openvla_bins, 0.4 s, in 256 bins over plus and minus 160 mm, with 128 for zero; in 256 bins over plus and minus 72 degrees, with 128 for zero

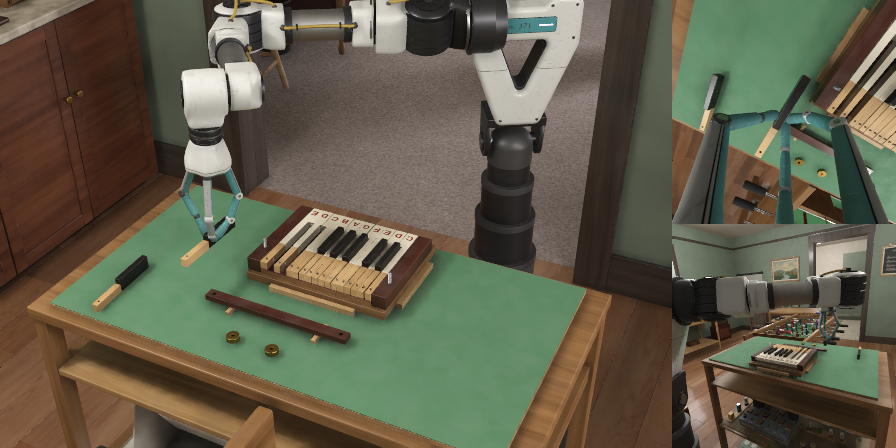R -229 20 1724, -2 83 55, 88 27 -38, 7, tips 0 -15 198, 5 6 197, -5 6 196. Base. Camera 1072, -3 -84 -54

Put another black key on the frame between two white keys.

198 116 144 128 128 128 0 128 128 128 128 128 128 128 128 128 128 128 128
